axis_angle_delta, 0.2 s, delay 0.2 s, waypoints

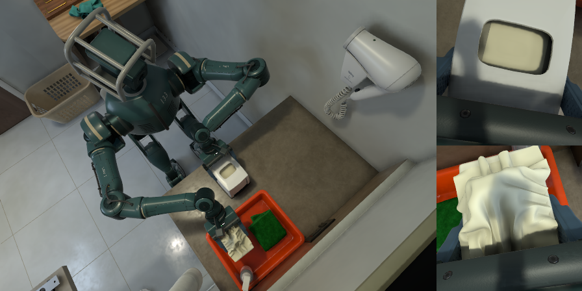R 684 -72 151, 72 -5 -69, -7 -100 0, 80. L 450 77 109, 58 0 -81, 0 -100 0, 105. Base. Camera 701 -39 1047, -35 16 -92, 64 76 -11

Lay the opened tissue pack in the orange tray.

right position: 0.0 0.0 0.1; rotation: -0.47 -0.88 0.01 0.1; gripper: 7.7
left position: 1.9 9.3 1.6; rotation: -0.26 0.86 -0.43 0.8; gripper: 9.0
base: -0.1 0.0 0.0
